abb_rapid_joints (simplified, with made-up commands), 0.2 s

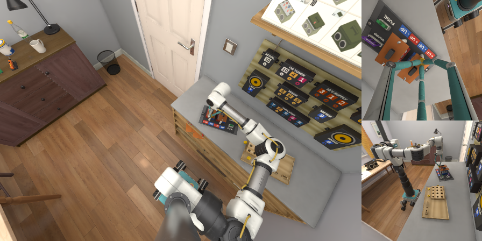R joints 85 3 -87 89 82 -92 -36, 545 153 103, 0 0 -100, -52 86 0, 9, tips 0 -10 199, 10 6 199, -10 5 199. Torso joints 363. Base. Camera 51 35 1045, 31 26 -92, 63 -77 0
MoveAbsJ [84.6,3.2,-87.1,88.7,82.5,-92.4,-36.0], v10, fine, tool0;
g_MoveTo 8.8;
Set_thumb [0.0,-10.1,199.1];
Set_index [9.7,5.7,199.3];
Set_middle [-9.6,5.3,199.4];
Set_torso [362.9];
Set_base [0.0,0.0,0.0];

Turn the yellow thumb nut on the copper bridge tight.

MoveAbsJ [83.5,3.2,-86.4,88.7,81.5,-93.0,-16.8], v30, fine, tool0;
g_MoveTo 8.9;
Set_thumb [0.0,-10.2,199.0];
Set_index [9.5,5.4,199.2];
Set_middle [-9.9,4.6,199.8];
Set_base [-0.1,-0.1,0.0];
